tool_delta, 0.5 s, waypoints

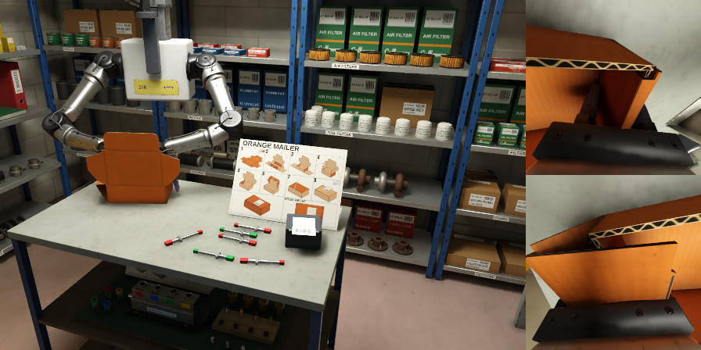R -621 720 1543, -9 100 0, 99 9 5, 68. L -374 728 1557, 27 96 1, 96 -27 5, 40. Base. Camera 759, 1 39 92, 100 -2 0

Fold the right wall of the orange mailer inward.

R504492518522500500472 L502500510501501500501 B500499500
